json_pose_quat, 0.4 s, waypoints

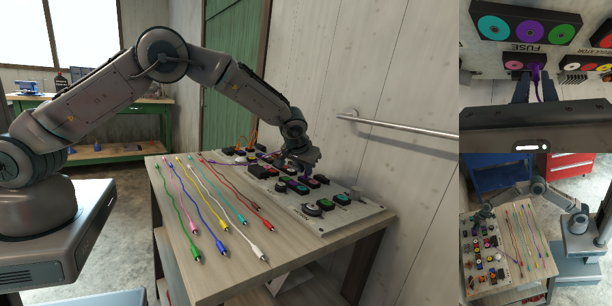R 810 45 59, 55 30 -78, -46 89 1, 18. Base. Camera 386 -521 318, 24 92 -31, 97 -23 7
{"arm": {"position": [0.810, 0.045, 0.059], "rotation": [0.323, -0.223, 0.916, 0.086], "gripper": 0.018}, "base": [0.000, 0.000, 0.000]}

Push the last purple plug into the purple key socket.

{"arm": {"position": [0.767, 0.031, 0.142], "rotation": [0.250, -0.160, 0.950, 0.097]}}
